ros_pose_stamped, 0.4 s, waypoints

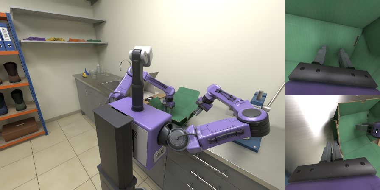R 490 -163 114, 0 40 -92, 0 92 40, 8. L 492 72 15, 0 0 -100, 1 100 0, 40. Base. Camera -376 -427 579, 68 63 -37, 68 -73 2
right_pose: {position: {x: 0.4897, y: -0.1634, z: 0.1140}, orientation: {x: -0.001, y: -0.979, z: -0.204, w: 0.001}}
right_gripper: {position: 0.0080}
left_pose: {position: {x: 0.4916, y: 0.0717, z: 0.0149}, orientation: {x: 0.003, y: 1.000, z: 0.000, w: 0.001}}
left_gripper: {position: 0.0404}
base: {forward: 0.0000, left: 0.0000, turn_left: 0.000}

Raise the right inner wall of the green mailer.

right_pose: {position: {x: 0.4917, y: -0.0762, z: 0.1151}, orientation: {x: -0.001, y: -0.971, z: -0.240, w: 0.000}}
right_gripper: {position: 0.0122}
left_pose: {position: {x: 0.4920, y: 0.0724, z: 0.0109}, orientation: {x: 0.003, y: 1.000, z: -0.001, w: 0.000}}
left_gripper: {position: 0.0405}
